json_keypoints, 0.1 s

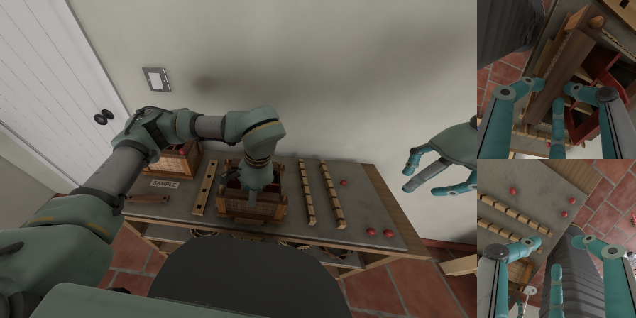R 376 -377 264, 0 0 -100, -100 -2 0, 51, tips 0 -34 147, 29 17 147, -29 17 147. L 373 1 155, 6 0 -100, 50 86 3, 26, tips 0 20 145, 24 -13 146, -14 -5 144. Base. Camera 106 8 567, 69 9 -72, 13 -99 0
{"right": {"points": [376.1, -377.1, 384.4, 412.1, -376.1, 264.5, 340.7, -377.5, 264.3], "thumb": [0.0, -34.1, 146.8], "index": [29.2, 17.1, 146.7], "middle": [-28.8, 16.6, 146.5]}, "left": {"points": [365.5, 0.8, 274.9, 384.5, 20.9, 156.0, 361.7, -18.6, 154.4], "thumb": [0.0, 19.7, 144.6], "index": [24.5, -13.0, 146.4], "middle": [-14.2, -4.7, 144.1]}, "base": [0.0, 0.0, 0.000]}

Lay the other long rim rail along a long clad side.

{"right": {"points": [376.1, -376.8, 384.5, 412.4, -376.0, 264.6, 340.5, -377.3, 264.4], "thumb": [0.0, -33.9, 146.8], "index": [29.3, 17.0, 146.7], "middle": [-28.4, 16.5, 146.0]}, "left": {"points": [365.4, 1.6, 273.7, 380.7, 15.2, 154.5, 365.3, -11.3, 153.4], "thumb": [0.0, 17.2, 142.8], "index": [11.5, -6.6, 141.5], "middle": [-7.2, -5.7, 141.9]}, "base": [0.1, 0.0, 0.000]}
